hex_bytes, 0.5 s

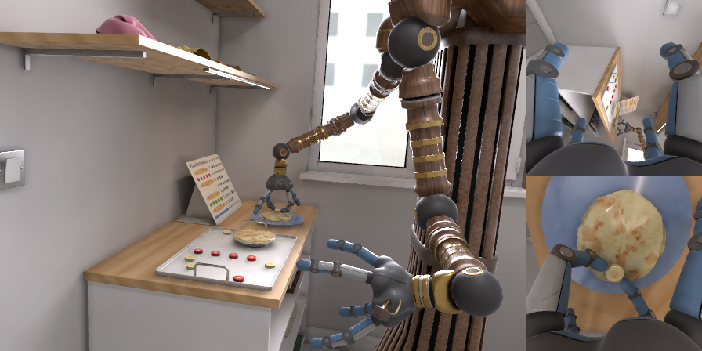R 94 476 1973, 0 100 0, -70 0 71, 38, tips 0 -29 163, 146 0 157, 0 29 163, -146 0 157. L 152 368 844, -83 25 49, -51 -68 -53, 195, tips 0 110 179, 110 0 179, 0 -110 179, -110 0 179. Base. Camera 512, 1 16 99, 100 -5 0

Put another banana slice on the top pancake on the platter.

8147EE7DD80280080ECCD8007F27FC800800800800800800800800800800800800800800800000800800800800800800800800800800800800800800800
